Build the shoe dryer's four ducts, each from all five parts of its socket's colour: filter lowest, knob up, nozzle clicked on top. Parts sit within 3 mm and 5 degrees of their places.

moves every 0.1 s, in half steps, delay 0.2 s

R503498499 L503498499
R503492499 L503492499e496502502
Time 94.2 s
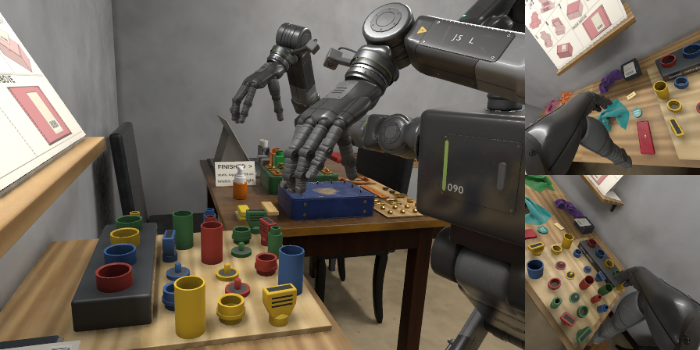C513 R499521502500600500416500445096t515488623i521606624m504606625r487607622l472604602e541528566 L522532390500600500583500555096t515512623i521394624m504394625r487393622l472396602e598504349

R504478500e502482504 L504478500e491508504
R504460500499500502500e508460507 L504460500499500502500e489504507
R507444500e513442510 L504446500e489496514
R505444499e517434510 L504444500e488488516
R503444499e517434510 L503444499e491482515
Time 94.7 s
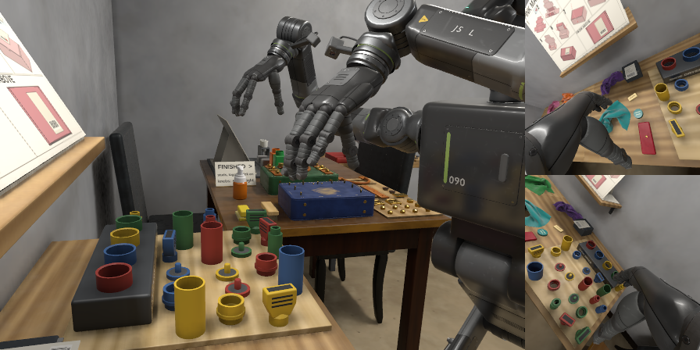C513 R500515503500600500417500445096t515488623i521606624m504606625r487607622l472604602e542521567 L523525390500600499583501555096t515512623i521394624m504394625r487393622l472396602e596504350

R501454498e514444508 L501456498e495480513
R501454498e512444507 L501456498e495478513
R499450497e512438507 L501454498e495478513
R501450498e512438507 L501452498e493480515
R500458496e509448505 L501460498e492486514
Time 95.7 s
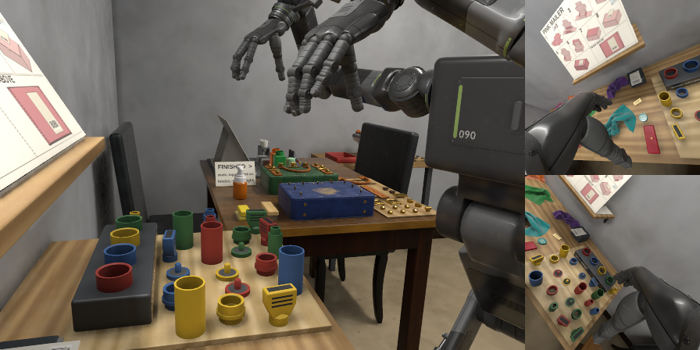C513 R499496502500600500417500445096t515488623i521606624m504606625r487607622l472604602e548496570 L522507390501600500584499555096t515512623i521394624m504394625r487393622l472396602e593499356

hold
R504496498
B503501500
B514502500
B527504500
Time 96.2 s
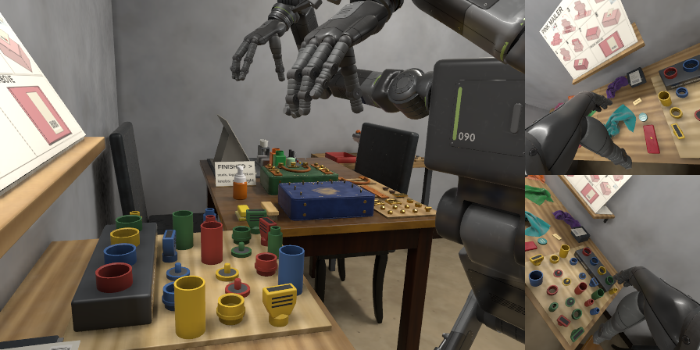C513 R499496502500600499417500445096t515488623i521606624m504606625r487607622l472604602e548495570 L522507390500600500583500555096t515512623i521394624m504394625r487393622l472396602e592499356

B536505500
B533506500
L495502492 B520504500
R510494503500500500500
hold
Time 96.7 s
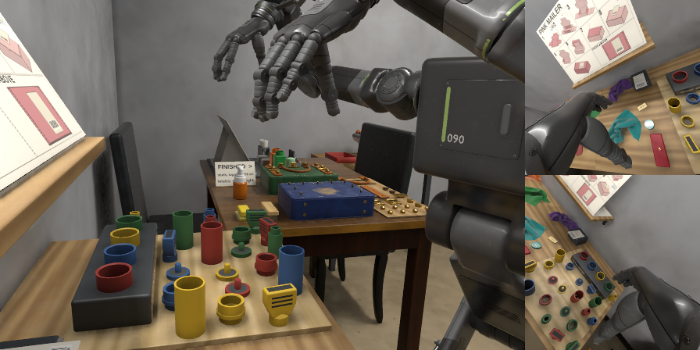C513 R486497491501600500416501445096t515488623i521606624m504606625r487607622l472604602e538495561 L510508378501600501583499555096t515512623i521394624m504394625r487393622l472396602e582499346

hold
hold
hold
hold
hold
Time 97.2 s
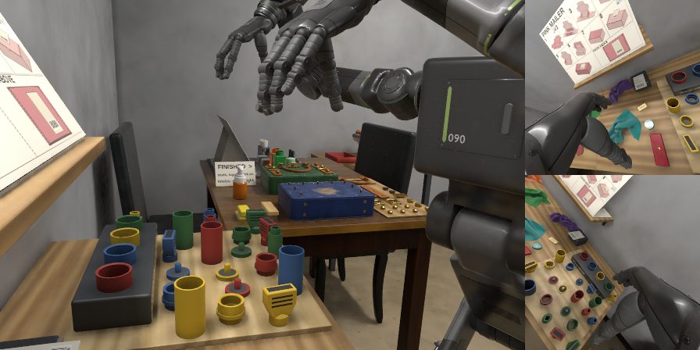C513 R490496494500600499416500445096t515488623i521606624m504606625r487607622l472604602e538495561 L513506381500600500584500555096t515512623i521394624m504394625r487393622l472396602e582498347

hold
hold
hold
hold
hold
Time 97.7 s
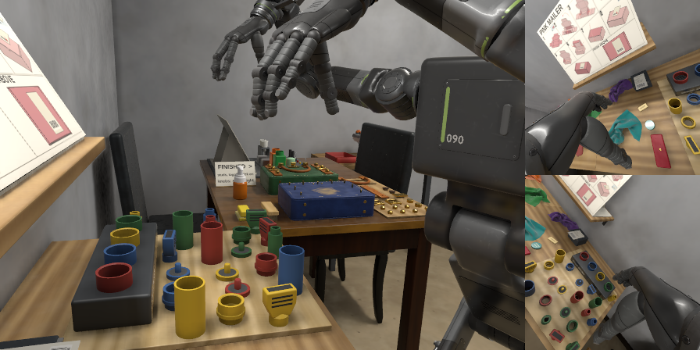C513 R489496493500600500416500445096t515488623i521606624m504606625r487607622l472604602e538495561 L512507380500600500583500555096t515512623i521394624m504394625r487393622l472396602e582498346

Ri501500500r500487501l500497502
Ri502500500m501500500r500460494l502476507
Rm502500500r502439468l506444494
Ri502500500m502500500r503448451l507438465
Rr502474452l505460454
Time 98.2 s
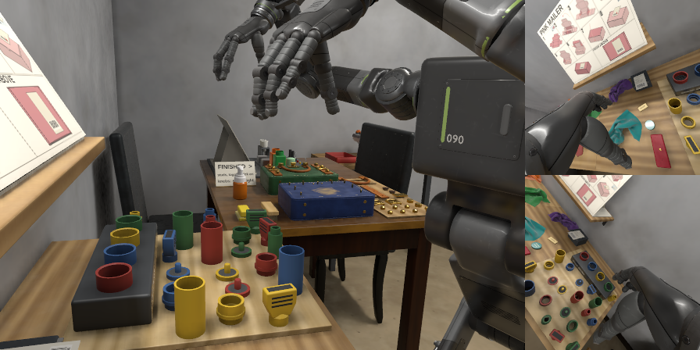C513 R489496493500600500416500445096t515488623i523605624m505606625r487566615l474578609e538495561 L512507380500600500583500555096t515512623i521394624m504394625r487393622l472396602e582498346

Rr501495473l502489463
Rr500500490l500501487
Rt500501500i500497501m500499500r500500497l500502494
R502514497500506500500t500506501i500490501m500493500 L513498487e513496487
R503538495502512501500t500511501i500485501m500488500 L530498469e531490467
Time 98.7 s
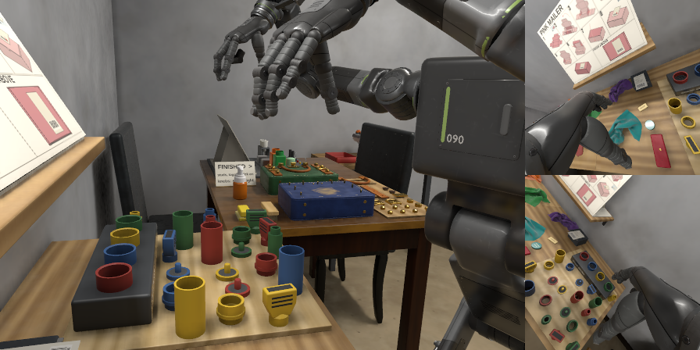C513 R489496493500600500416500445096t515488623i524605624m506606625r490540567l478538562e538495561 L512507380500600500583500555096t515512623i521394624m504394625r487393622l472396602e582498346

R503566490502518501500t500515501i500488500m500488500 L550498448
R502586489502524501500t500513501i500490500m500488500e453634453 L563500433e583466431
R502600489500530500500t500512500i500489500m500488500e487616471 L573498425e605448423
R505608491500532500500t500512500i500489500m500488500e523584497 L581496420e610458429
R507612492500530500500t500511500i500489500m500488500e542562516 L580498425e592496443
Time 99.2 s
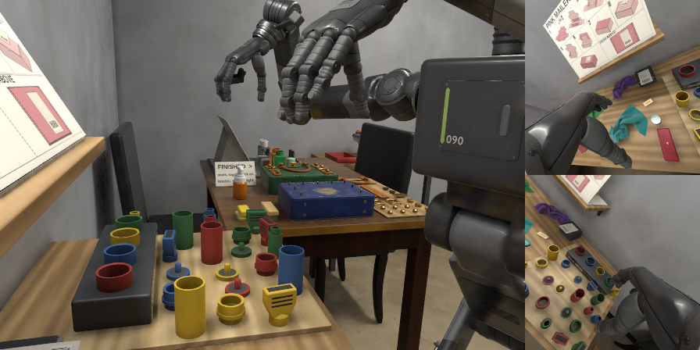C513 R489513491500600500408500460066t515506625i524586626m506589625r490540566l478539559e530519553 L523507368500600499583500555096t515512623i521394624m504394625r487393622l472396602e598492333

R504612493502530501500t500511500i500488500m500488500e546542521 L574498430e582512456
R501614494502530501500t500509500i500493500m500488500e544536517 L558498442e567512466
R502612492500528500500t500509500i500494500m500495500e539542509 L543500456
R503612490500528500500t500503500i500497500m500495500e533544503 L526500472
R502614489500530500500t500504500e527540498 L513498487500500500500
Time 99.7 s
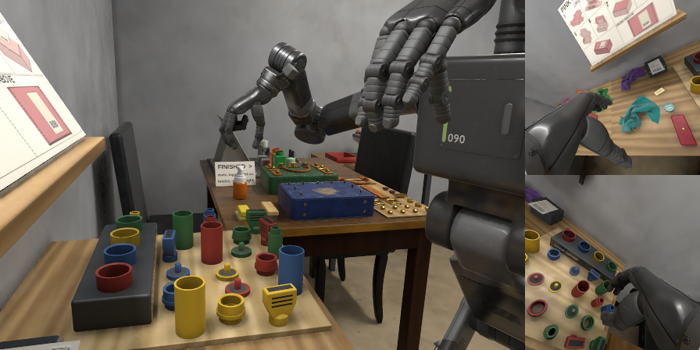C513 R489541490500600500401500485035t515521625i524571626m506571625r490540566l478539559e540532557 L540507352500600500584500555096t515512623i521394624m504394625r487393622l472396602e617493323

R502612489500530500500t500506499i500495499m500495499
R501614491500530500500t500501500i500499500m500499500
R502610492502528501500t500501500
R502610492502528501500t500499500i500502500
R502604492500526500500
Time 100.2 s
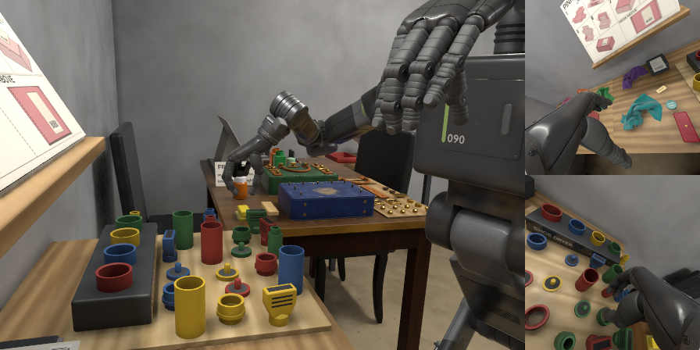C513 R490570488500600500400500510027t515526624i524567625m506568625r490540566l478539559e546542555 L541507351500600500584500555096t515512623i521394624m504394625r487393622l472396602e619494322

R501594491500524500500
R501572494500518500500
R500552496500512500500
R501530498500506500500
hold
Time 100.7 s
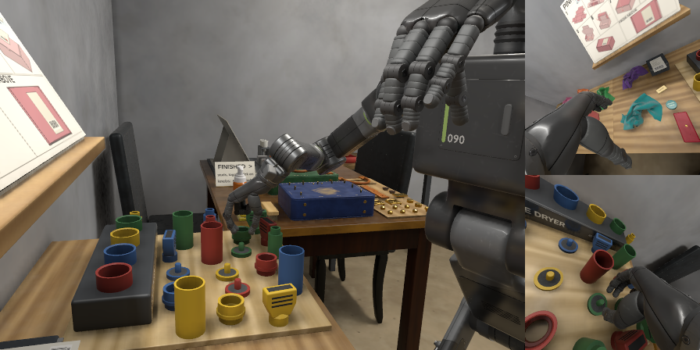C513 R490591486500600500404500527028t515526624i524568625m506568625r490540566l478539559e550553549 L541507351500600500584500555096t515512623i521394624m504394625r487393622l472396602e619493322

hold
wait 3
R501496498 L502498497
hold
R501496498
hold
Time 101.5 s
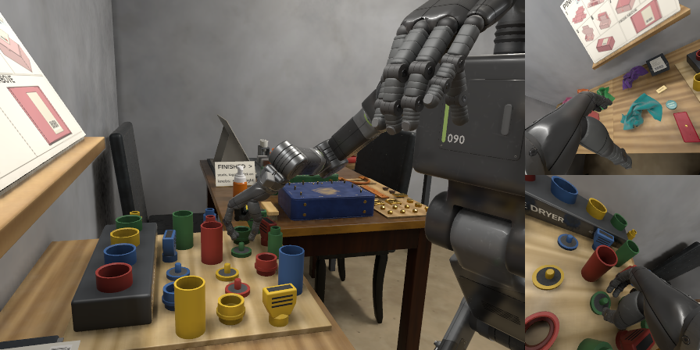C513 R490592486500600500404500528028t515526624i524568625m506568625r490540566l478539559e550554549 L541507351500600500584500555096t515512623i521394624m504394625r487393622l472396602e619493322

hold
R499508497t500504500i500497500m500496500
R499518497t500505500i500496500m500495500
R499522497i500496500m500495500e503504499
R500518500t500504500i500496500m500495500e502500501
Rt500504500i500496500m500495500
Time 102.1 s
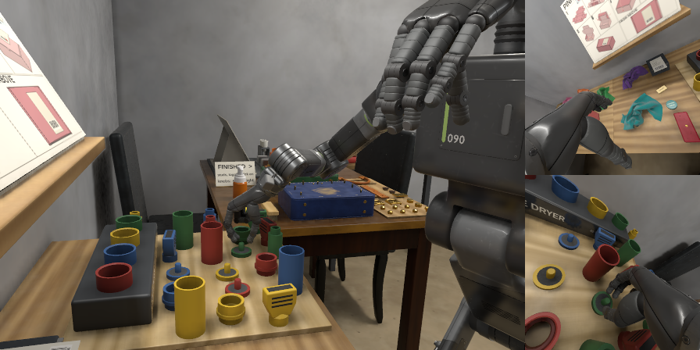C513 R490595486500600500404500528020t515530624i524565625m506564625r490540566l478539559e551555548 L541507351500600500584500555096t515512623i521394624m504394625r487393622l472396602e619494322

Ri500495500m500495500
Rt500504500i500495500m500495500
Rt500504500i500495500m500495500
Rt500504500i500495500m500494500
Rt500499500i500495500m500500499
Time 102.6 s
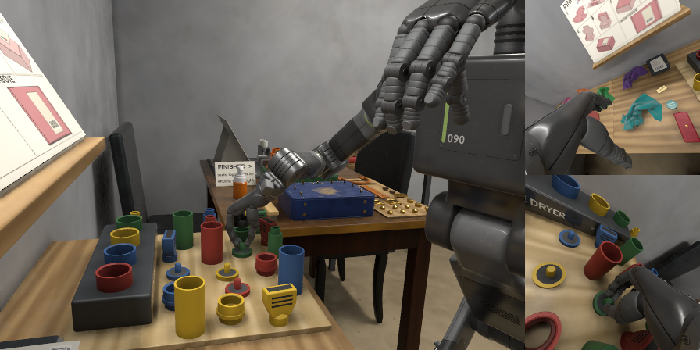C513 R489596486500600500404500528008t515535624i524558625m506557626r490540566l478539559e551555549 L541507351500600500584500555096t515512623i521394624m504394625r487393622l472396602e619493322

Rt500502500i500499500m500498499
Rt501510497i499497498m500495497r500500499l501500499
Rt501518494i498495497m500491496r500500497l501500497
Rt501516495m500492497
R501496498i499494498r500500497
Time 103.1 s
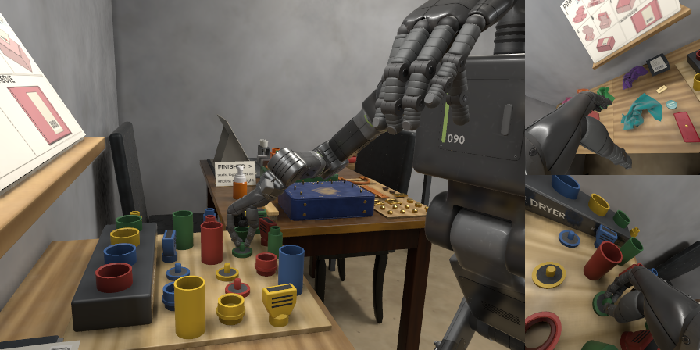C513 R490596486500600500404500528005t515536624i524556625m506556625r490540565l479539558e551555549 L541507351500600500584500555096t515512623i521394624m504394625r487393622l472396602e619494322

R501476498t501514495i499494498r500500497l501500498
R501450498m499491496l501500498
R501420498t501507497i499497499m499494497r500500497l500500498
R498402499t501505498r500501497l500500498
R489394498t499495502i500502501m500500501r500501505l500500505
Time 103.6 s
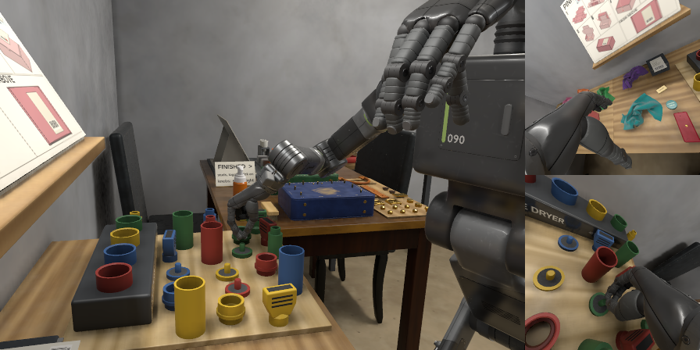C513 R490588486500600500404500528000t516544622i523553624m506551624r490540561l479540555e548553549 L541507351500600500584500555096t515512623i521394624m504394625r487393622l472396602e619494322

R489430498502502501500t499498502i501499501m501499501
R494470499r500500506
R500496500500500500500t500502501i500497500
Rt500503499m500497499
Rr500500497l500500497
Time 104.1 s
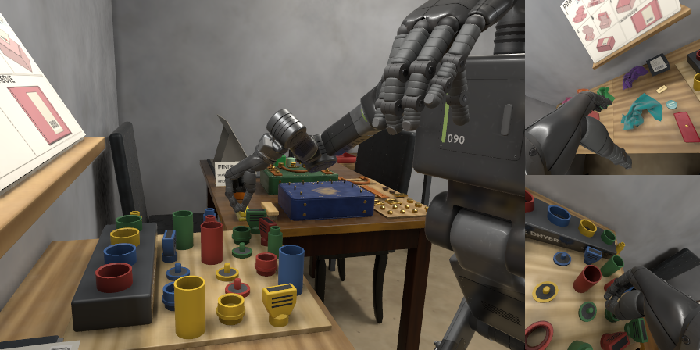C513 R488574486500600500404500529000t515541624i524552625m507551625r490540566l479539560e542550547 L541507350500600500584500555096t515512623i521394624m504394625r487393622l472396602e619494322

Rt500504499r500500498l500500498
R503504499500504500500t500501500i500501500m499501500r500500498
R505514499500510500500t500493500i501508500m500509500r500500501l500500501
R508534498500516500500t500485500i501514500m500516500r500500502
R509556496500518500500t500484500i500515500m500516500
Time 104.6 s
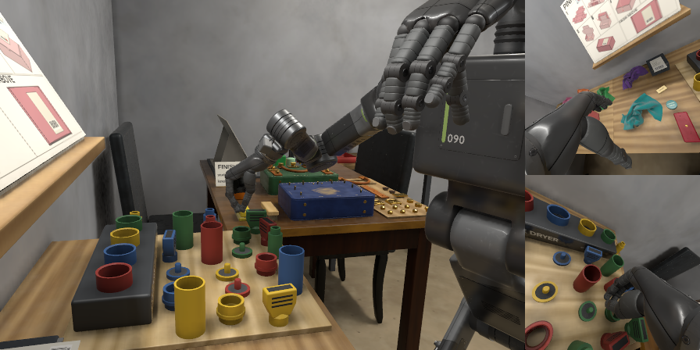C513 R488575486500600500405500531000t515541624i524554625m506553625r490540564l479539558e543551547 L541507351500600500584500555096t515512623i521394624m504394625r487393622l472396602e619493322

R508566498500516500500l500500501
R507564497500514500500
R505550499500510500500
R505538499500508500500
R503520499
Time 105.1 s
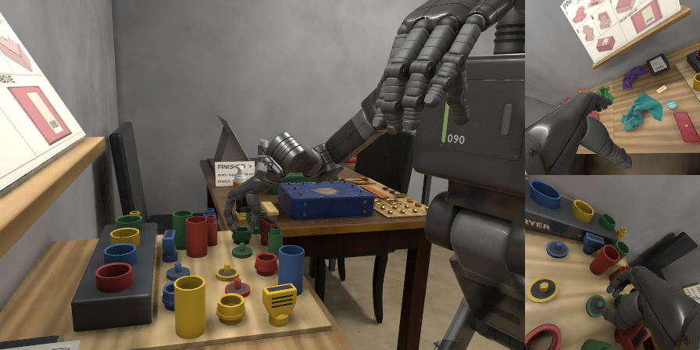C513 R490590485500600500410500543028t515526624i524569625m506568625r490540566l478539559e547558544 L541507351500600500584500555096t515512623i521394624m504394625r487393622l472396602e619494322

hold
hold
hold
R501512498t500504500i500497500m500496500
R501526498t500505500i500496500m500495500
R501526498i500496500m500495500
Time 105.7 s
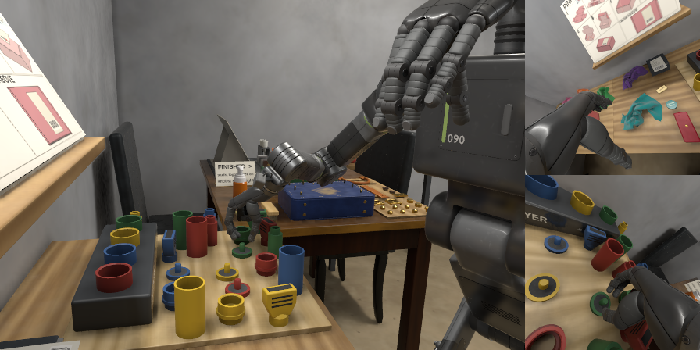C513 R490593485500600500411500545028t515525624i524569625m506568625r490540566l478539559e549559543 L541507351500600500584500555096t515512623i521394624m504394625r487393622l472396602e619493322

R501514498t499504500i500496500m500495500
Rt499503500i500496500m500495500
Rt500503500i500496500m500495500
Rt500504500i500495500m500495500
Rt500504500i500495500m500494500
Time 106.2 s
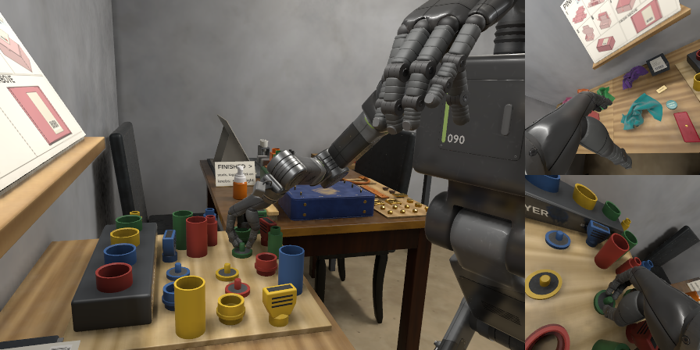C513 R490597485500600500411500545015t515532624i524562625m506560626r490540566l478539559e550560543 L541507351500600500584500555096t515512623i521394624m504394625r487393622l472396602e619494322

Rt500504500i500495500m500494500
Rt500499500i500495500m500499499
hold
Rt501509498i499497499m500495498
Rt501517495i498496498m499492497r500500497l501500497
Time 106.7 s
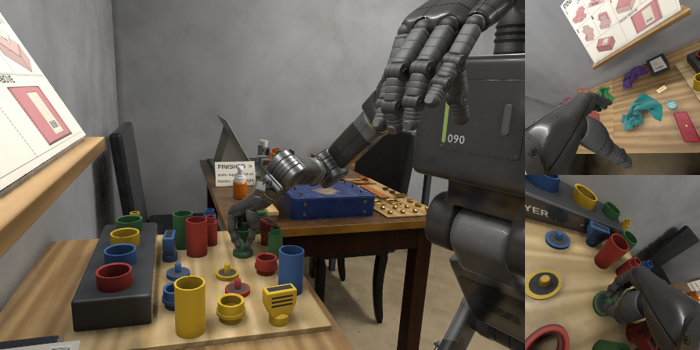C513 R490597485500600500411500545008t515533625i524556626m506556626r490540566l478539559e550560543 L541507351500600500584500555096t515512623i521394624m504394625r487393622l472396602e619494322

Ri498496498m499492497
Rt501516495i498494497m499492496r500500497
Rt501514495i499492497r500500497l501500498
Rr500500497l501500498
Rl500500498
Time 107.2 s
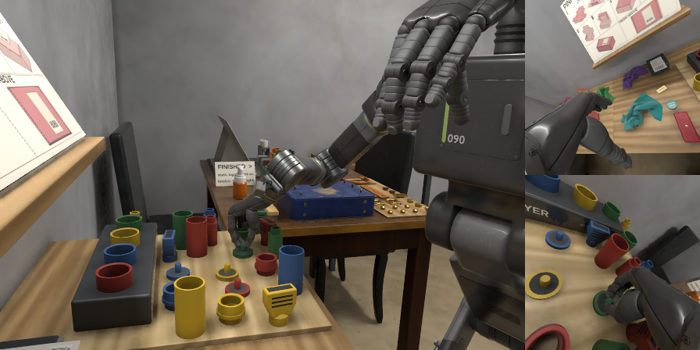C513 R490597485500600500411500545005t515536624i523557625m506554625r490540563l479540557e550560543 L541507350500600500584500555096t515512623i521394624m504394625r487393622l472396602e619494322

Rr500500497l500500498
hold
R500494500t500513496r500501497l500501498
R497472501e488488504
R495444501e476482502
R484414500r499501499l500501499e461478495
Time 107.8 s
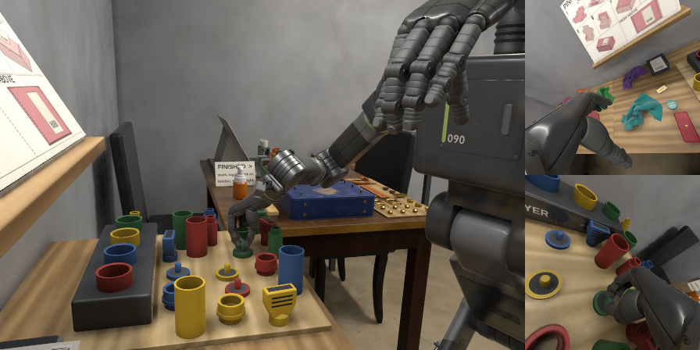C513 R490597485500600500411500545004t516536624i525556625m506554625r491540558l479540553e549560543 L541507351500600500584500555096t515512623i521394624m504394625r487393622l472396602e619493322

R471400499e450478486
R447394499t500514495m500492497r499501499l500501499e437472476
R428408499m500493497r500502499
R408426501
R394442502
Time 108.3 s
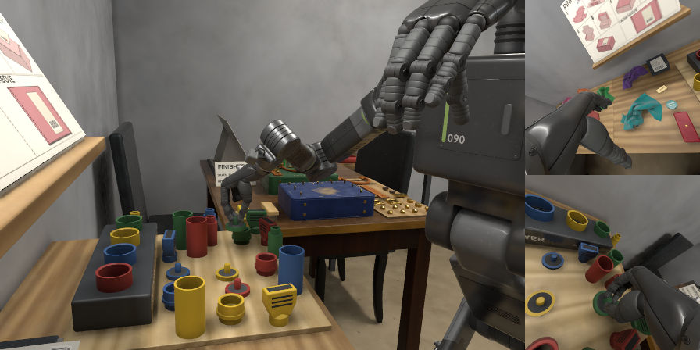C513 R482575485500600500411500545004t516536624i525556625m506554625r490541556l478542551e537554539 L541507351500600500584500555096t515512623i521394624m504394625r487393622l472396602e619493322

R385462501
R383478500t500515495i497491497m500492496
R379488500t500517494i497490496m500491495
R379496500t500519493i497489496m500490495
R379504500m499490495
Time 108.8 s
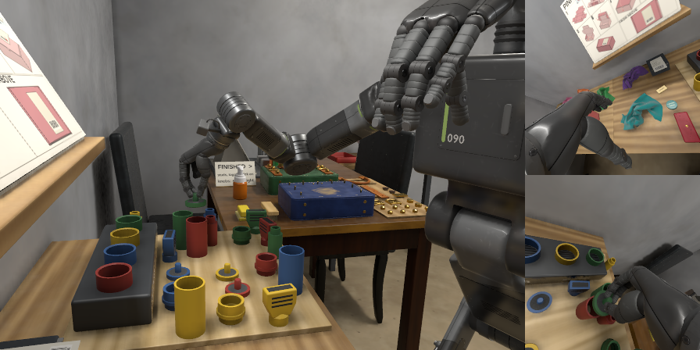C513 R455565485501600500411501545004t516536624i524556626m506554625r490543556l478542551e523547528 L541507350500600500583500555096t515512623i521394624m504394625r487393622l472396602e619493322

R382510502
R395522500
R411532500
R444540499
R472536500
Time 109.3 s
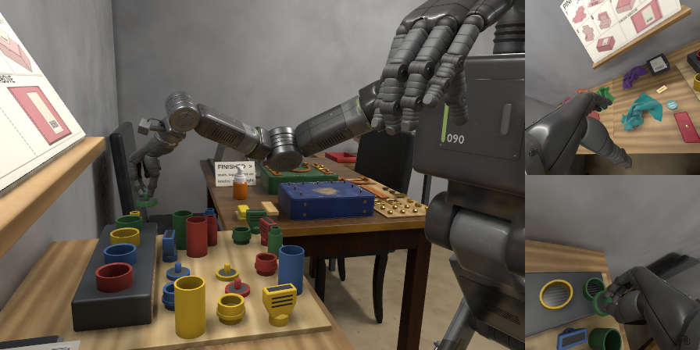C513 R426567485501600500411501545003t515536624i524556626m506553625r490543556l478542551e512541512 L541507350500600500584500555096t515512623i521394624m504394625r487393622l472396602e619493322

R491524499
Rt499513496i498492497m500493497
hold
hold
Rm500493496
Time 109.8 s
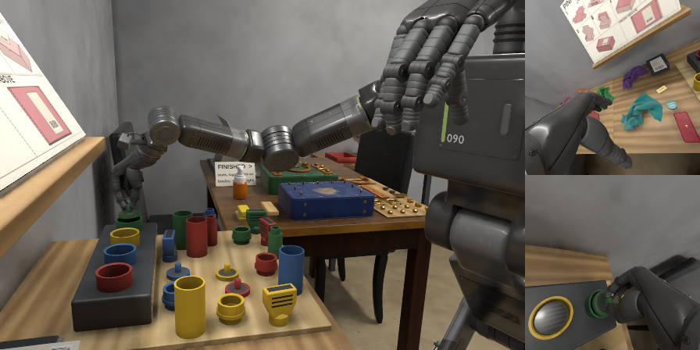C513 R420573485500600500411500545004t515536624i524556625m506554626r490543556l478542551e512541509 L541507351500600500584500555096t515512623i521394624m504394625r487393622l472396602e620493322

R503498499
hold
R504498500
hold
hold
hold
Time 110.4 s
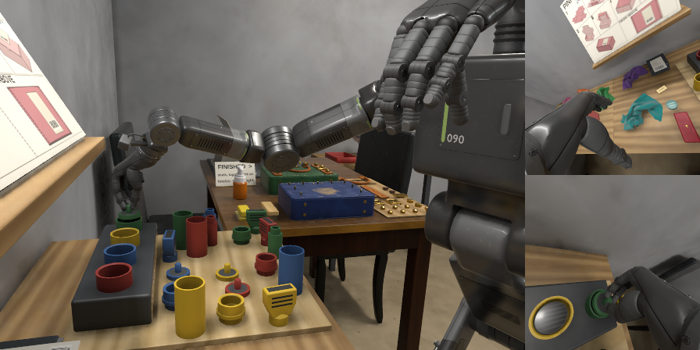C513 R420574485500600500411500545004t515536624i524556625m506554625r490543556l478542551e512542509 L541507350500600500584500555096t515512623i521394624m504394625r487393622l472396602e620493322

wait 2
R500498500
hold
R500500500
R501502498
R503506499
R503508499
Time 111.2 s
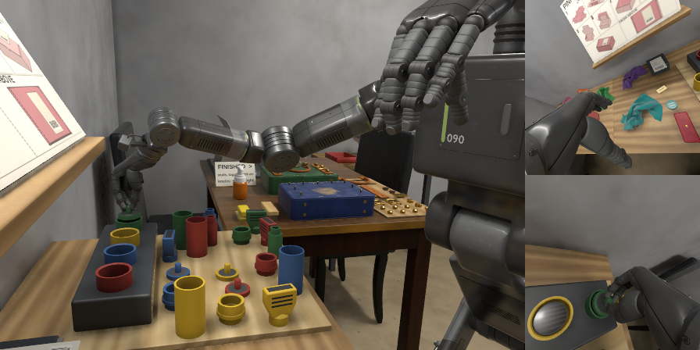C513 R420574485500600500411500545004t515536624i524556625m506554625r490543556l478542551e512541509 L541507350500600500584500555096t515512623i521394624m504394625r487393622l472396602e619493322

R503510499
R503508499
R504510500
R504514500t499515495m500492496
R504518500500500500500t500517494i498490496m500491495
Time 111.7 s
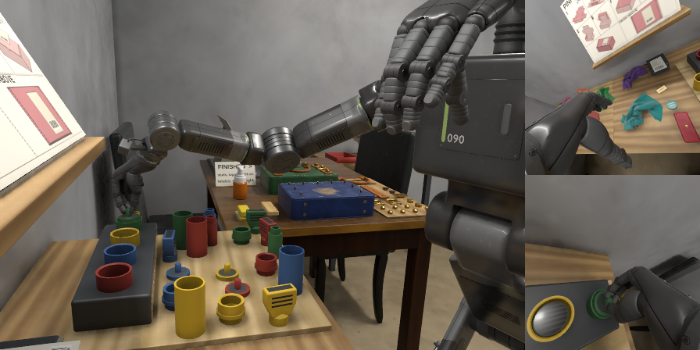C513 R420576485500600500411500545004t515536624i524556625m506554625r490543556l478542551e512542509 L541507350500600500584500555096t515512623i521394624m504394625r487393622l472396602e619493322

R504520500t500519493i497489496m499490495
R505522499m499490495
R505522499
R506520501t501518493
R506518501
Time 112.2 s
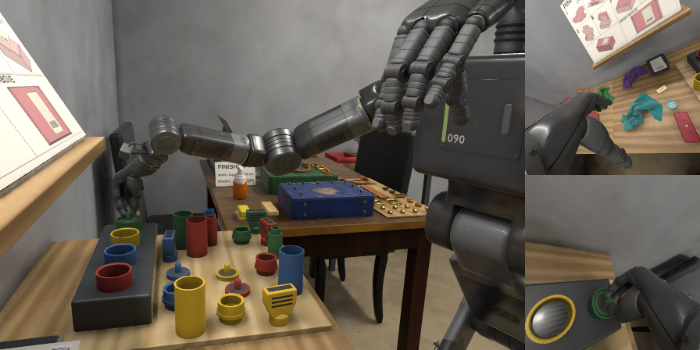C513 R419579486499600500411499545003t514537624i524556626m506554625r490543556l478542551e513543509 L541507350500600500584500555096t515512623i521394624m504394625r487393622l472396602e619493322

R504516500
R504516500
R504516500
R504514500
hold
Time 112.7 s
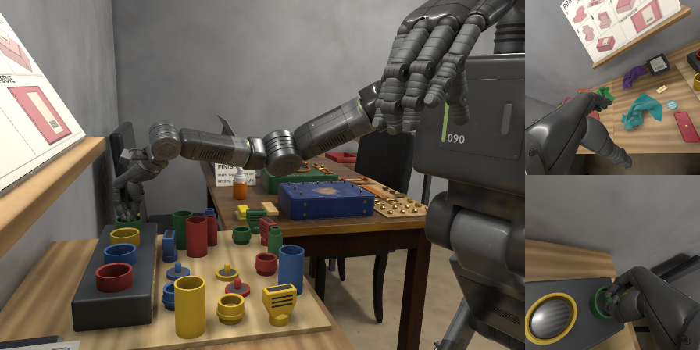C513 R420582486499600500411499545003t514537624i524556626m506553625r490543556l478542551e513544509 L541507350500600500584500555096t515512623i521394624m504394625r487393622l472396602e619493322

hold
R504504500t501509497i499494498m500495498
R504500500t500501500i500500501m500499500
R503498499t500499500i500501500m500501500
R503496499t500499500i499502500m500502500
Rt500498500i499502499m500503500
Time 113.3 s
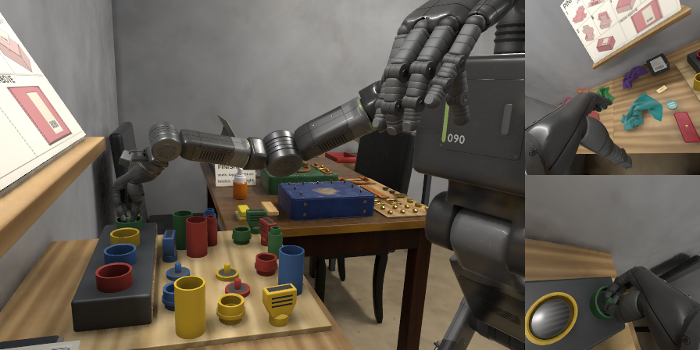C513 R420582486499600500411499545005t515535624i524558627m506554625r490543556l478542551e513544509 L541507350500600500584500555096t515512623i521394624m504394625r487393622l472396602e619493322

Rt500498499i500502499m500503500
R503488499t500495500i500505499m500509500r500499504l501498502
R503480499t500497500m500510500l501498503
R502468501i500503500m501507500r500498507l500498506
R502466501m501501500l500499505
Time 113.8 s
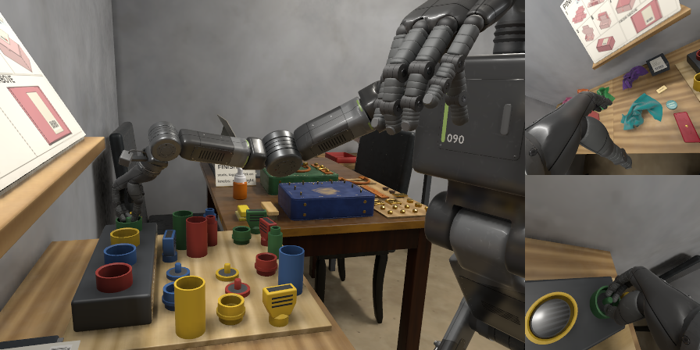C513 R420581486500600500411500545015t514531624i523562625m506560625r490542558l479541552e513544509 L541507350500600500584500555096t515512623i521394624m504394625r487393622l472396602e619493322

R503474502t501500500r500501503
Rr500500502
Rr500500502l500500502
Rr500499502
hold
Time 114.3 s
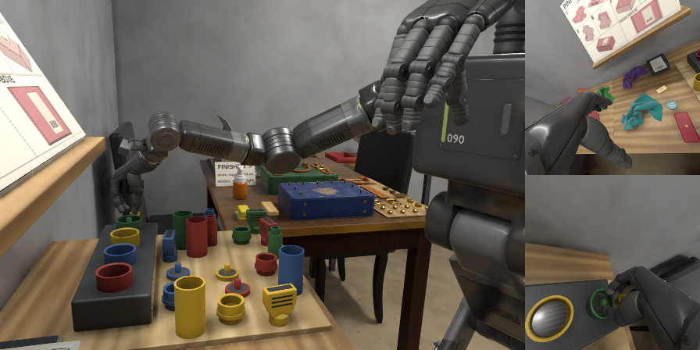C513 R420577486500600500411500545018t515530624i523564625m507563625r490541565l478539559e512543509 L541507350500600500584500555096t515512623i521394624m504394625r487393622l472396602e620493322

R513494494t500495500i500505500m500505500r500499501e502500508
R531490484l501500500e508506519
R555492475i500504500e518520525
R577500465e527532525
R593508458e531538526
R600514453
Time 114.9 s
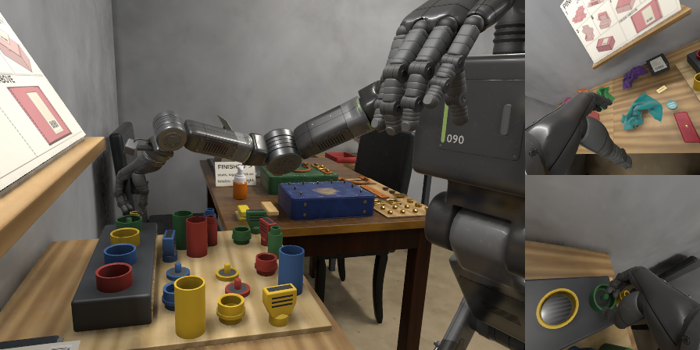C513 R427576482499600500411500545028t515526624i523568625m507568625r490540566l479539559e516546514 L541507350500600500583500555096t515512623i521394624m504394625r487393622l472396602e619493322

R603520450
R605522449
R604524451
R604526451
R602526451
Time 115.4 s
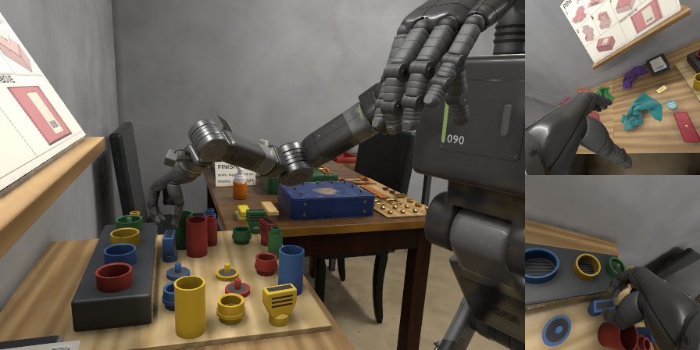C513 R451580471499600500411499545028t515525624i523568625m507568625r490540566l479539559e524556518 L541507350500600500584500555096t515512623i521394624m504394625r487393622l472396602e619494322

R603528450e529532490
R595528454
R583530459
R565530469
R545526480
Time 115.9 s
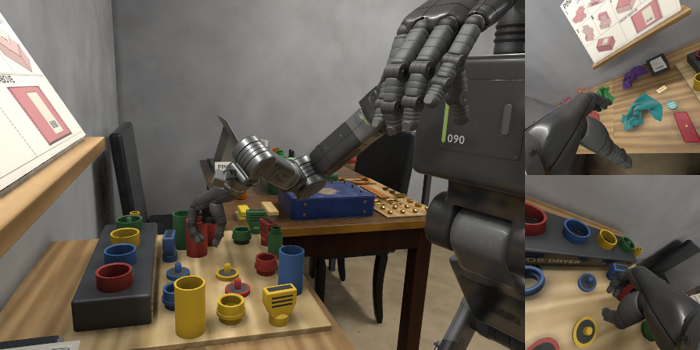C513 R475587460499600500411499545028t515525624i523568625m507568625r490540566l479539559e532564516 L541507350500600500584500555096t515512623i521394624m504394625r487393622l472396602e619493322

R528518489
R512510496
hold
hold
hold
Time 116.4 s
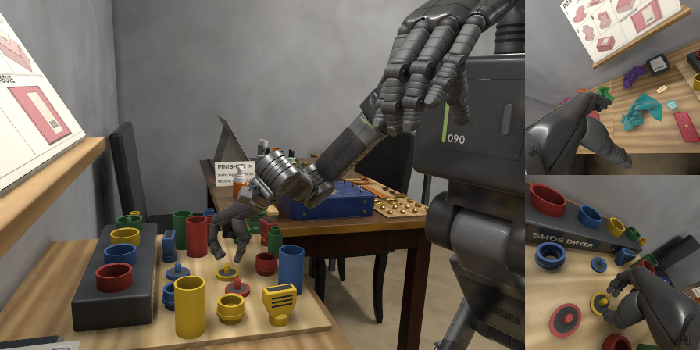C513 R483593456500600500411500545028t515525624i523568625m507568625r490540566l479539559e535567515 L541507350500600500584500555096t515512623i521394624m504394625r487393622l472396602e619493322

hold
hold
hold
R501498503
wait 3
R500510500t500505500i500495500m500496500
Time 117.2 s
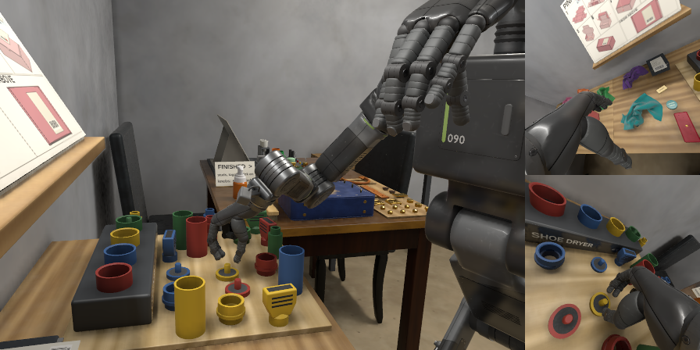C513 R483593456500600500411500545028t515525624i523568625m507568625r490540566l479539559e535567515 L541507350500600500584500555096t515512623i521394624m504394625r487393622l472396602e619493322

R499520497
R501524498t500505500i500495500m500496500
R501516498t500504500i500495500m500495500
Rt500504500i500495500
R502502501t500504500i500495500m500495500
Rt500504500i500495500m500495500
